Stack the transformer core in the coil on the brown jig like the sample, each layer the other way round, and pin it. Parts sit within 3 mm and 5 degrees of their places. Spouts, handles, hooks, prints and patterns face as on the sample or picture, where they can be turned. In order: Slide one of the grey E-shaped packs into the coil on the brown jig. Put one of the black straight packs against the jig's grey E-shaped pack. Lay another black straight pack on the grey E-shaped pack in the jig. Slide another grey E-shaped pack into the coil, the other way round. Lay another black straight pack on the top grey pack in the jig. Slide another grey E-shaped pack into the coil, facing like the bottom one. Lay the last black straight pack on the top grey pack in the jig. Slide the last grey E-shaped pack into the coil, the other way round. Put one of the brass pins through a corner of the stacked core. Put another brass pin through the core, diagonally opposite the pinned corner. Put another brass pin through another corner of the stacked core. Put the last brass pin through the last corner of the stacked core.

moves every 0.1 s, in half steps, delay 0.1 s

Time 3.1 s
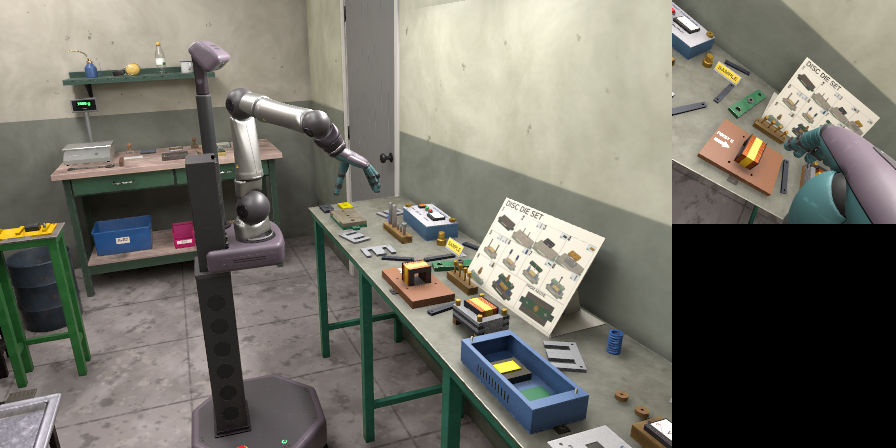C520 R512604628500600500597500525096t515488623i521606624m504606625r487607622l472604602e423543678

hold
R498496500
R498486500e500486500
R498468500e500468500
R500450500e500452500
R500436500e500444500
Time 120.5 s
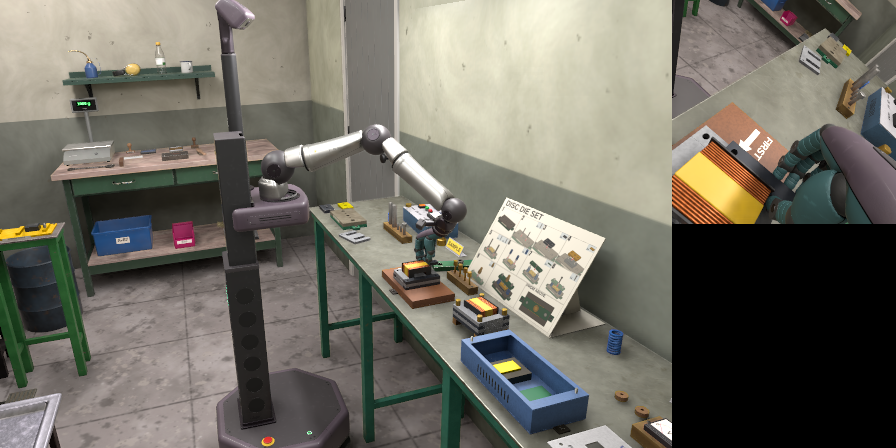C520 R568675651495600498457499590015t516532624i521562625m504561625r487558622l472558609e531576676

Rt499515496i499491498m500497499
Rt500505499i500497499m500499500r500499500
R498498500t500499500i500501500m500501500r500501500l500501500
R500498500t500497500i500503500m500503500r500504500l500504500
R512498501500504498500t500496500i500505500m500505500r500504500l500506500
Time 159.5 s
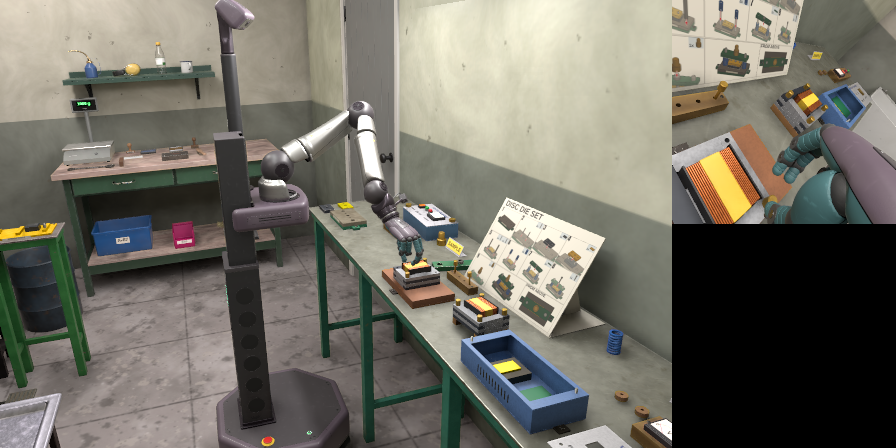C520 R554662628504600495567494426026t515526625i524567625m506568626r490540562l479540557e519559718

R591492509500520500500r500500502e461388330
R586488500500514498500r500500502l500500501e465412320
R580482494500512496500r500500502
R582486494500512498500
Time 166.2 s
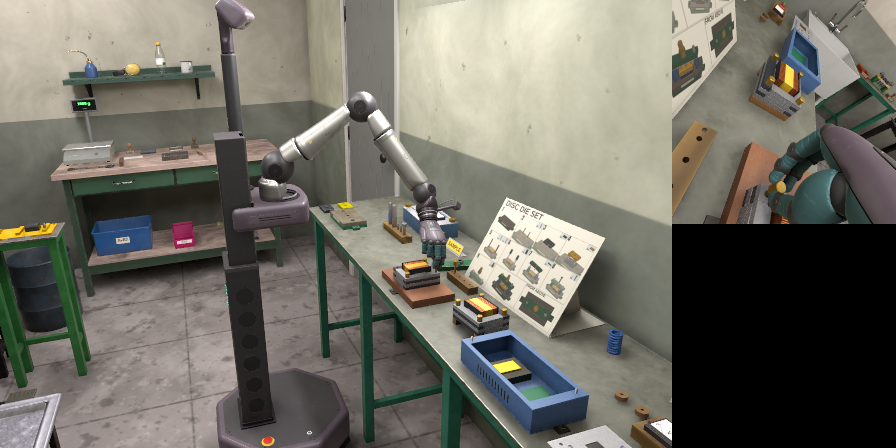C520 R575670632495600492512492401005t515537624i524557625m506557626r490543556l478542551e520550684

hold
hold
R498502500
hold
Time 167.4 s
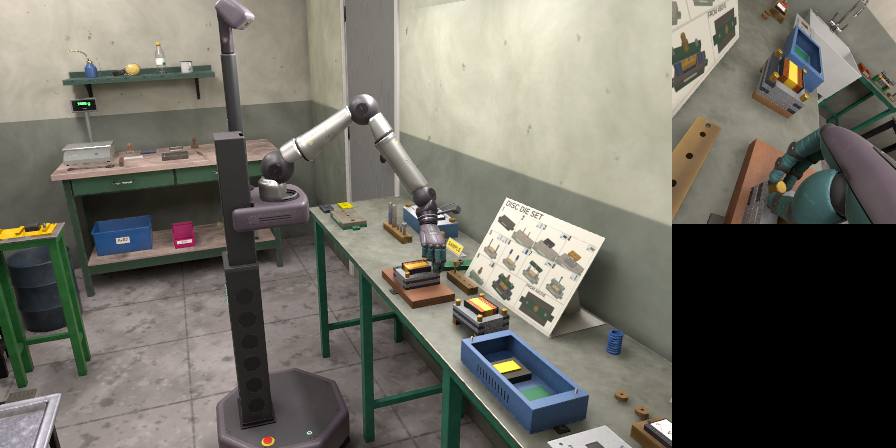C520 R575672632495600492512492401009t515535625i524559625m506559626r490543556l478542551e521552684

R529448529502516498500t500493500i500507500r500499503
R557462553504530494500i500504500m500504500r500498507l501498506
R578482576506540494500r500499504l500499503
R586494584506546492500l500500503e539564512
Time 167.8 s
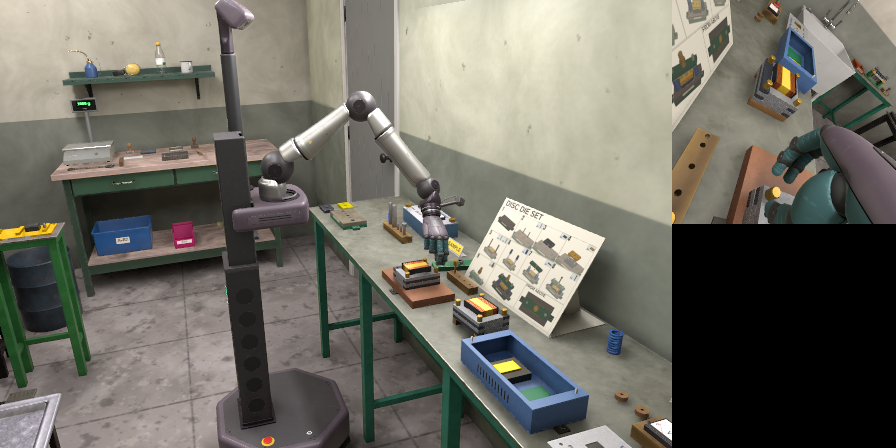C520 R578665635496600492506493400025t515527625i524567625m506568626r490541560l478540555e520550684

R578506578506542494500r500500502l500500502
R563518565506536494500
R542532542504524496500r500500502
R521544521r500500502l501500501
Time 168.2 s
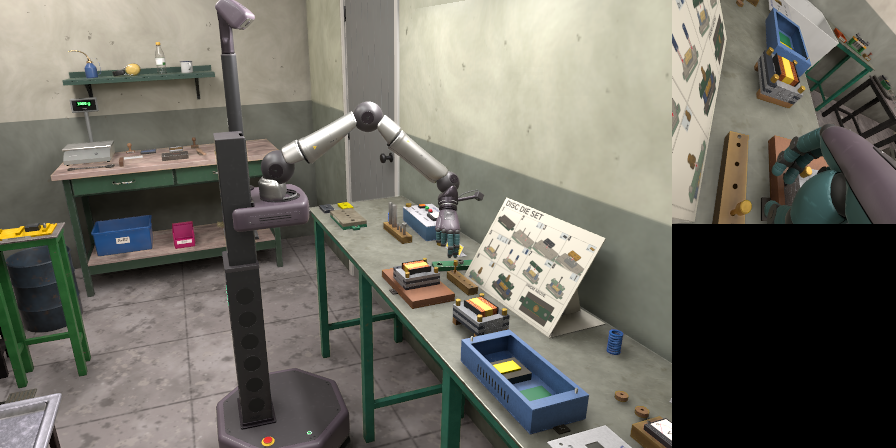C520 R591666647498600496483495402025t515527625i524567625m506567626r490541563l478540558e525560686

R506546508
R500544502
Rr500499501l500499501
R498516500
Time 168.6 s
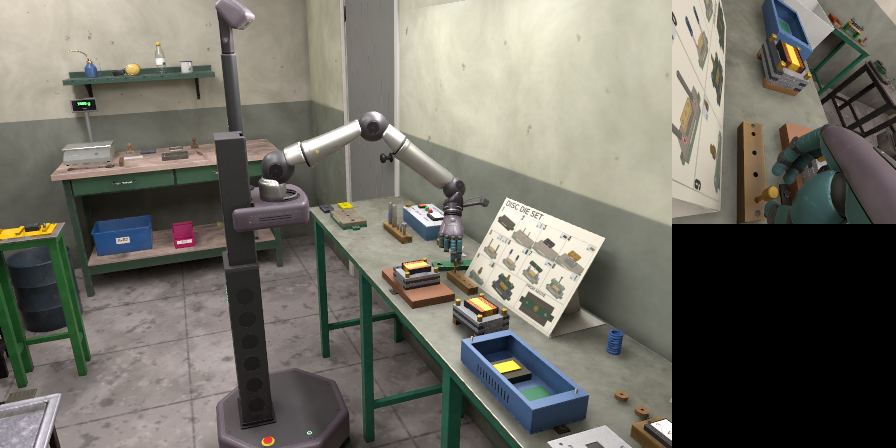C520 R594672650499600497477496403025t515527625i524567625m506567626r490541565l479540559e529567687

hold
hold
hold
Rt500506500i500495500m500494500
hold
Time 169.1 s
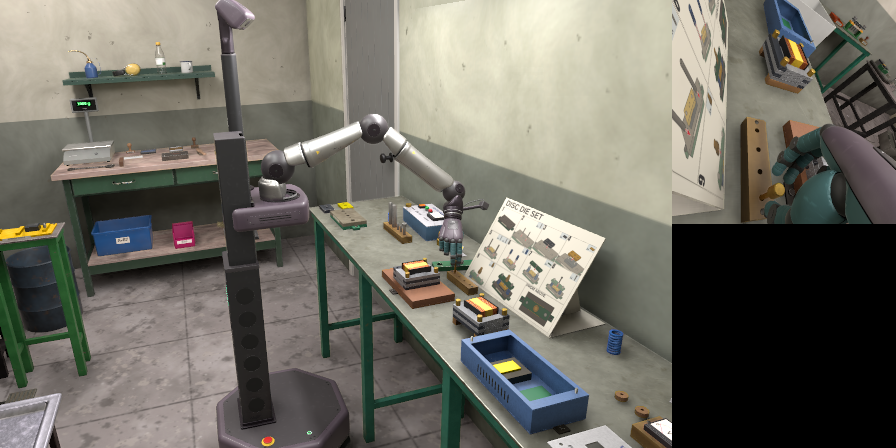C520 R594675650499600497477497403025t515527625i524567625m506567626r490540566l479539560e529569687

Rt500506500i500495500m500494500
Rt500505500i499495500m500494500
Rt500505500i500495500m500494500
Rt500505500i500495500m500494499
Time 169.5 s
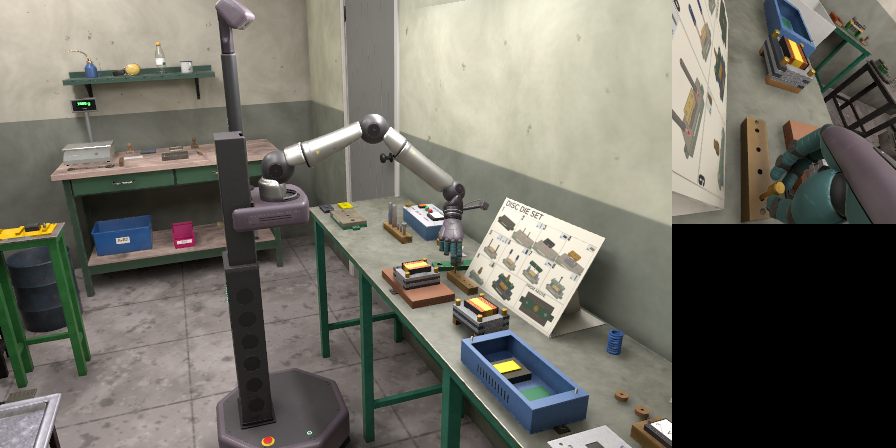C520 R594675650499600497477497403011t515534625i524561626m506559626r490540566l479539560e529569687

Rt500501499i500499499m500493499
Rt500506498i499497499m500497498
R500500500t501513495i499495498m500496497r500500498l500501498
Rt501516495i499494498m500496497r500500497l501500497
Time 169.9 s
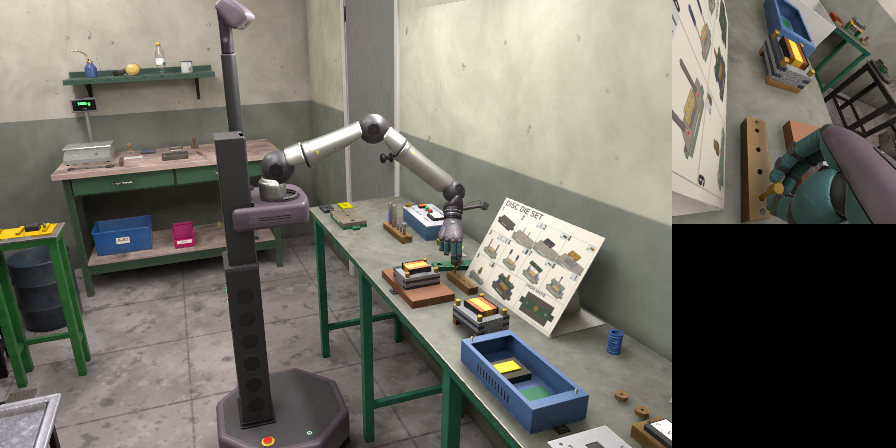C520 R594675650499600497477497403007t515534625i524558625m506554626r490540566l479539560e529569687

R498496500t501514496l501501497
R498482500t501512496m499494497r500500497l501501497
R498466500i498493498r500500497
R498450500r500500497l500500498
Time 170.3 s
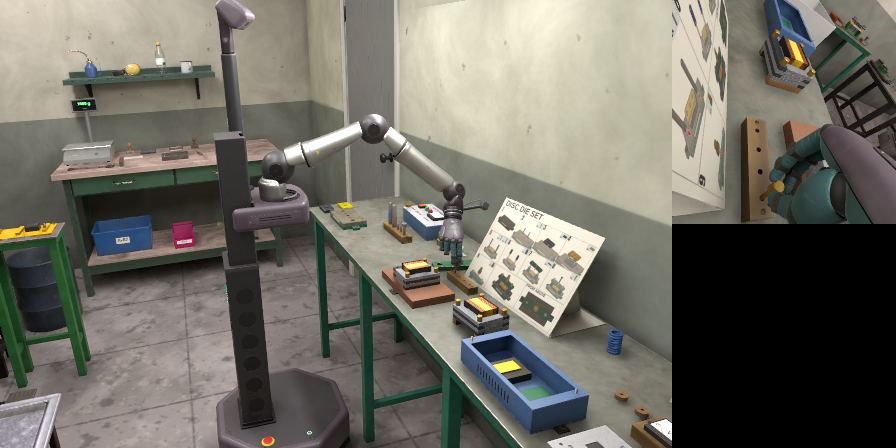C520 R594674650499600497477497403005t516537624i524558625m507555625r491540563l479540556e529568687

R496438500m500495498r500500497l500500498
R490416499
R478398495500504500500r500501497l500501498
R441406489500510500500e454414494
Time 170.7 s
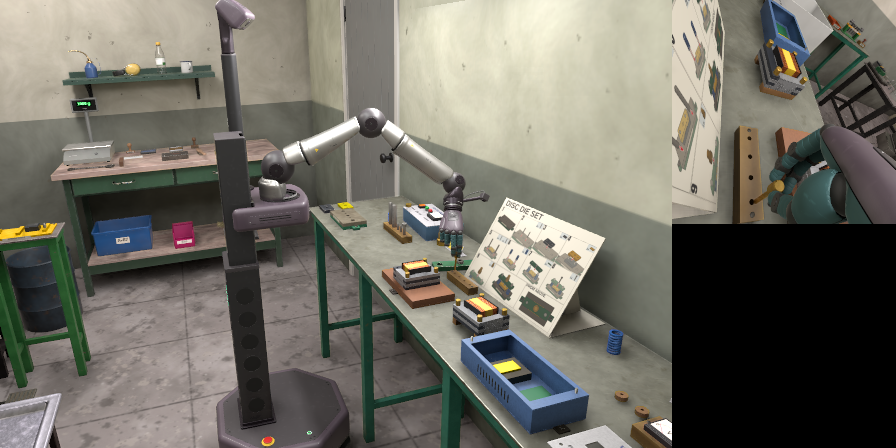C520 R594666650499600497477497403004t516537624i524559626m506554625r491540559l479540554e527563687

R401430483500516500500e446408493
R369462477500522500500t500511496m500496498r499501499l500501499e442412493
R352482473500524500500t500512496i498491497e442420495
R346492472500526502500t500514495m500495497r499501499l500501499e444428495
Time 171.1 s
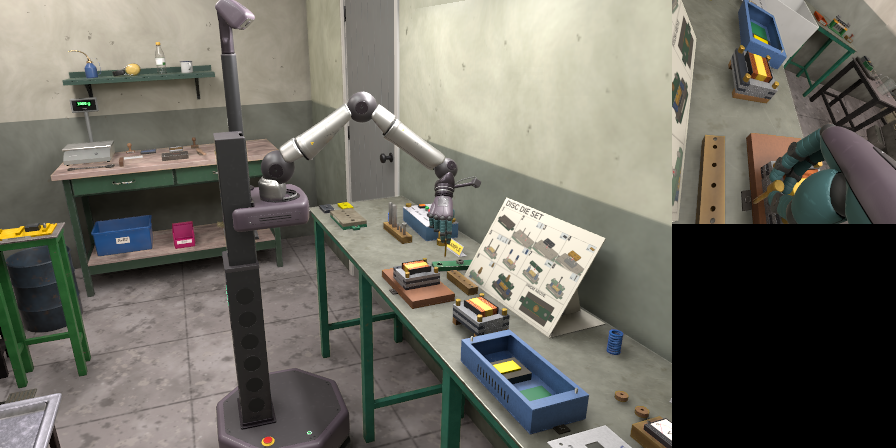C520 R583654648500600497471497404005t516537624i524559626m506554625r490541557l479541552e519548687

R344496472500526502500t500516494i498490496m499494497r500501499e446436495
R346498474500526502500r500502499e446442495
R353500475500526500500t501516494i498490496e452450496
R389504488500526500500e470470498
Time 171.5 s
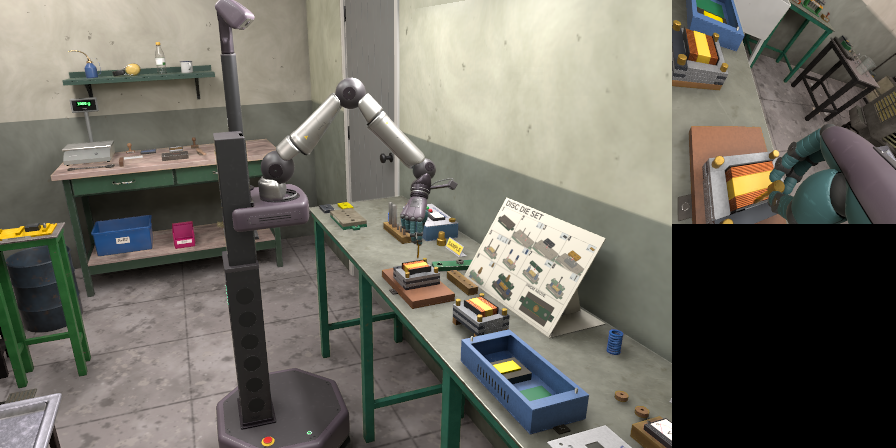C520 R559653644499600497458497409004t515537624i524558625m506554625r490542556l478542551e510538686

R430510500500524500500
R468522506500518502500
R486532505
R494526502
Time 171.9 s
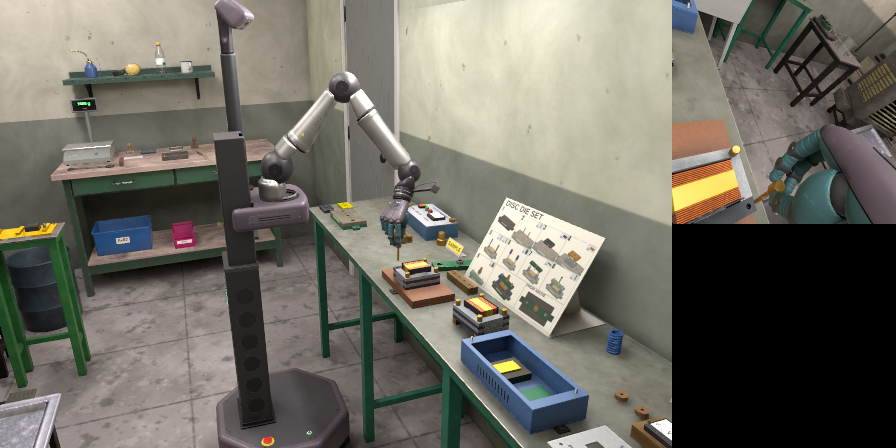C520 R545654643499600497447497415004t515537624i524558625m506554625r490543556l478542551e507534686

R496516500
hold
hold
hold
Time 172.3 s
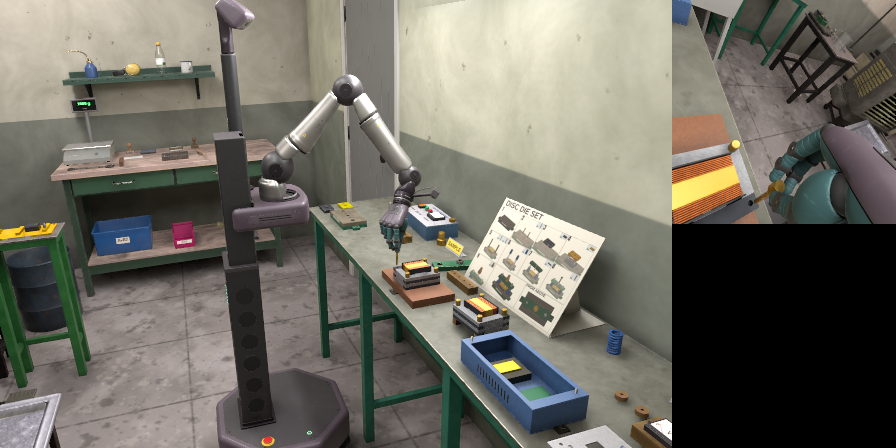C520 R545658643498600497445496416003t515537624i524558625m506554625r490543556l478542551e509536686

R500504498
R500508498
R500512498
R500514500498500500500
R498516502494500498500
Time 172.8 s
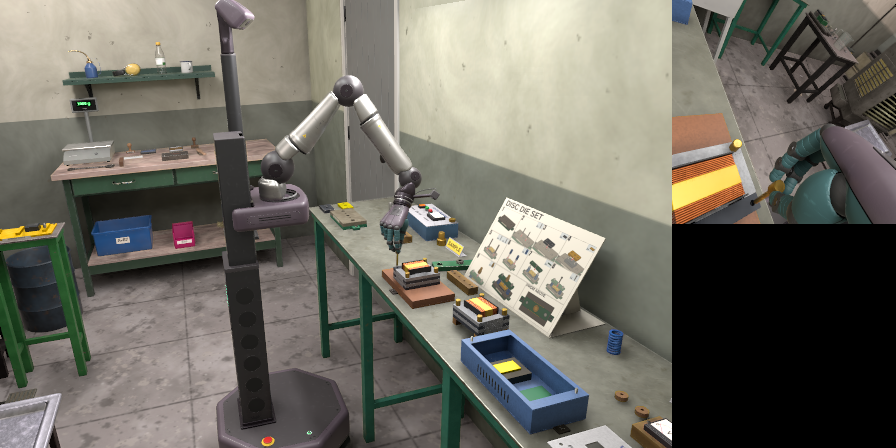C520 R545659643498600497445496416003t515537624i524558625m506554625r490543556l478542551e510537686

R498516506490500499500
R496514508488500499500
R496516508488500499500i498489496m500495498
R496522506490500499500
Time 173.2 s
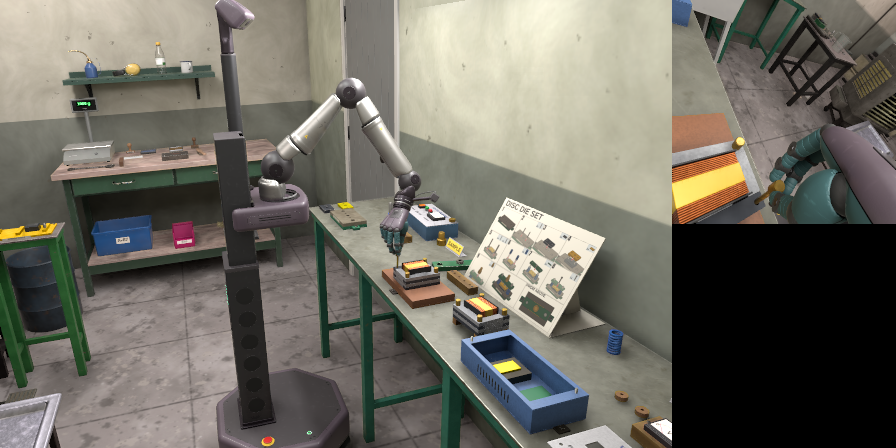C520 R545661643498600493445493417003t515538624i524558625m506554625r490543556l478542551e512539688

R498528504
R498530502496500500500
R498532500
R498532500
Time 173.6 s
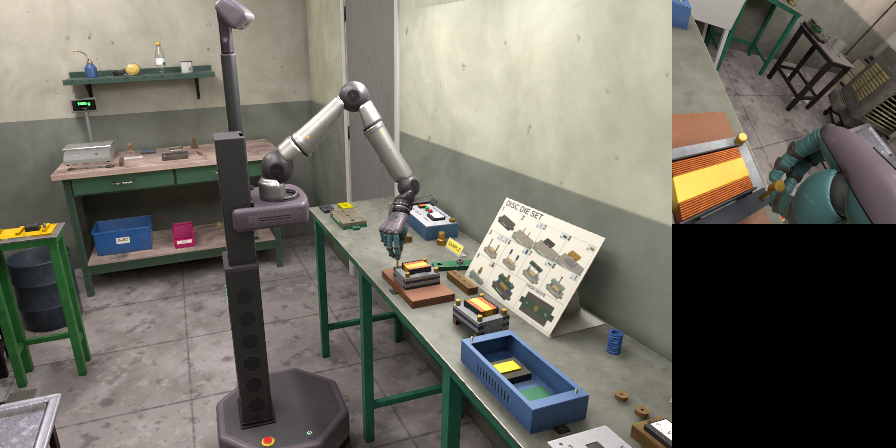C520 R545665644499599489445490417003t515538624i525558625m506554625r490543556l478542551e514543691

R498530500
R498526500e514520495
R498522500
hold
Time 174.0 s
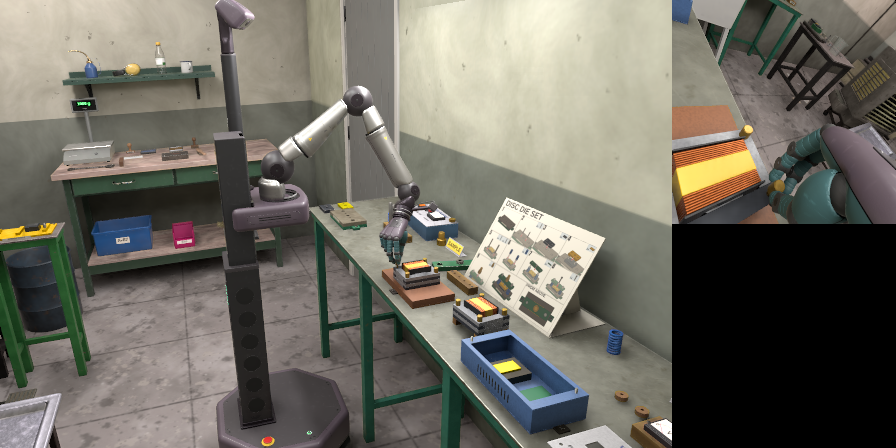C520 R545670644498599488445489417003t515538624i525558625m506554625r490543556l478542551e517546692

Rt503516495i497488496
hold
hold
hold
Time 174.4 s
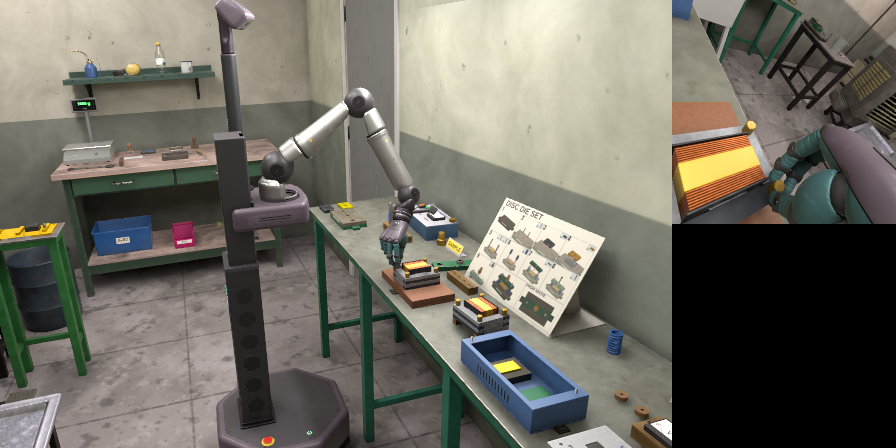C520 R545672644498599488445489417003t515538624i525558626m506554625r490543556l478542551e518547691

R498500498t502512496i497491497m500496499
Rt501504499i499497499m500499500
Rt500499500i500501500m500501500
R498494498t500497500i501503500m500503500
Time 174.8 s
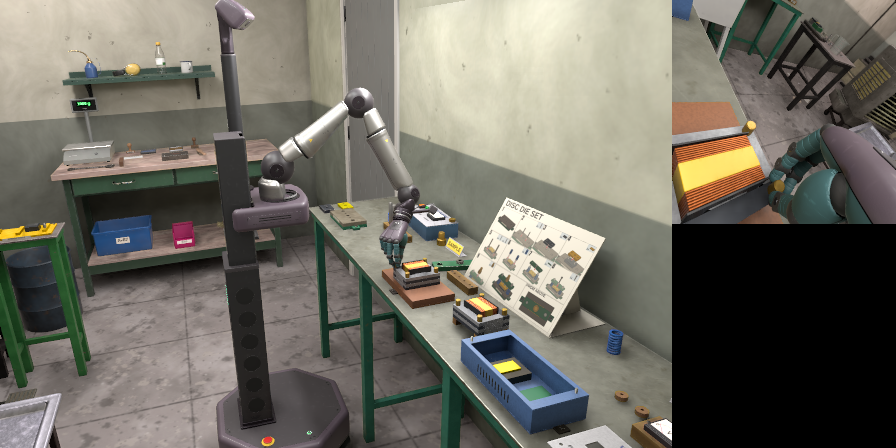C520 R545672644498599488445489417004t515537624i524559626m506554626r490543556l478542551e518547691

R498472500t500495500i500505500m500505500
R498444500t500490499i500509499m500513499r500498504l501498503
R496408498t500492500i499506500m500511500r500499503l500499503
R488384497t500495500i499503500m501506500r500498507l500499504e432422493
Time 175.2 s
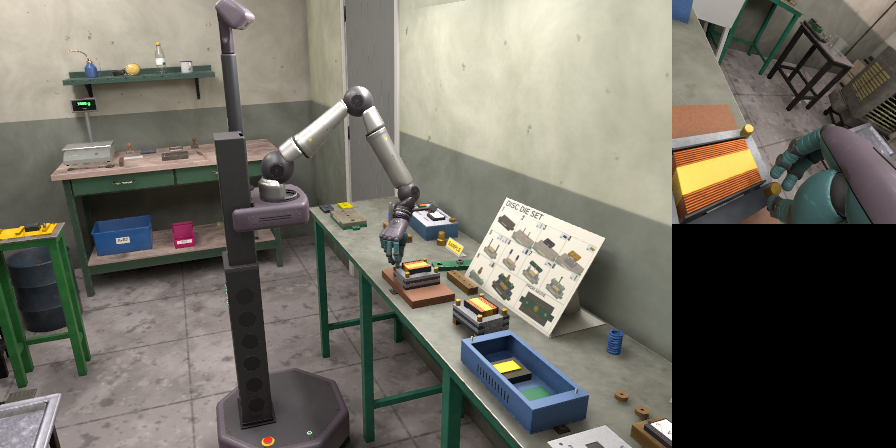C520 R545669644498599488445489417016t515531624i525564626m506561625r490543557l478542552e516545691

R465378490r500499504l500499502e417414490
R443388483i500499500r500500504l500499502
R425414476r500500502l501498503
R421438476r500500502
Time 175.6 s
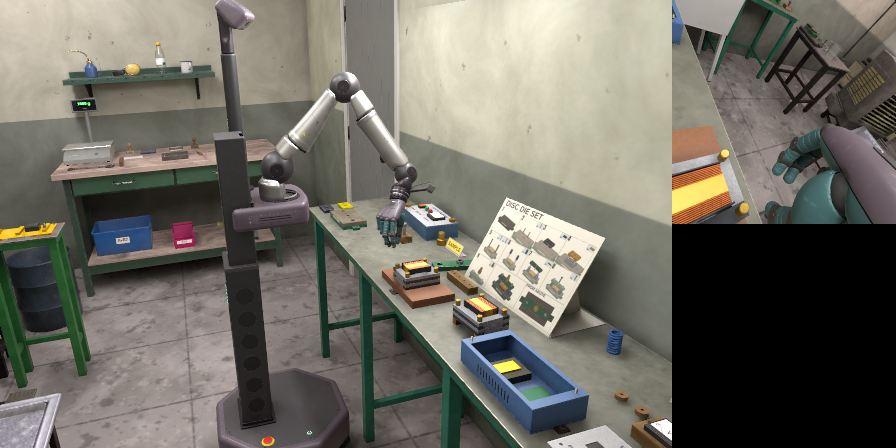C520 R541651643499599488445489417026t515526624i524567626m507567625r490541563l478540556e505533690

R431458477r500500502l501499502
R445472483r500500502l500500502
R463484490r500499501
hold
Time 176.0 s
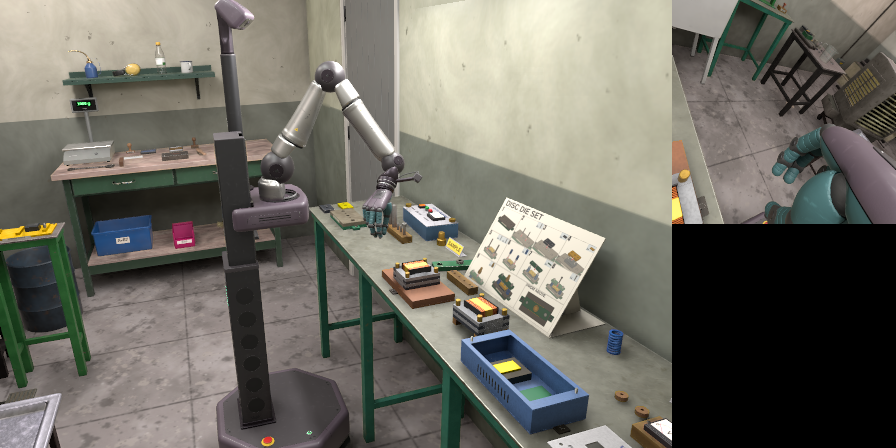C520 R531643640499599488445489417026t515526624i524567626m507567625r490541566l479538559e494525690

hold
R496498498
hold
hold
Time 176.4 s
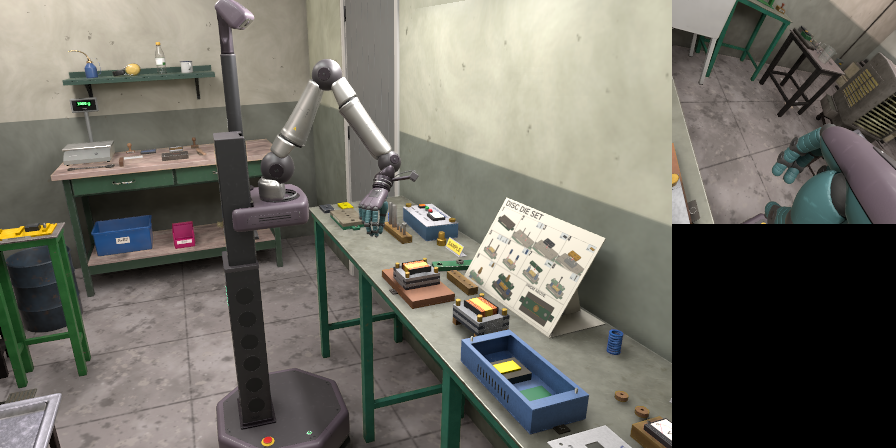C520 R528642639498599488445489417025t515526624i524567626m507567625r490540566l479539560e493524690

hold
hold
hold
hold
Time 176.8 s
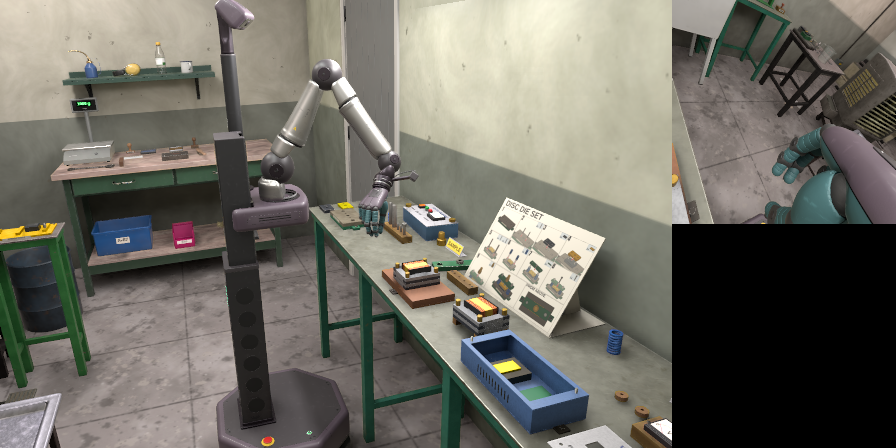C520 R528642639498599488445489417025t515526624i524567626m507567625r490540566l479539560e493524690

hold
hold
hold
hold
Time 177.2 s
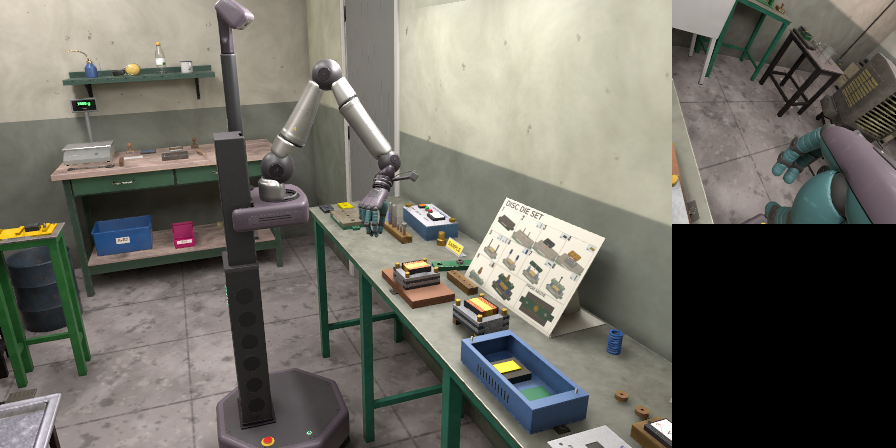C520 R528642639498599488445489417025t515526624i524567626m507567625r490540566l479539560e493524690

done
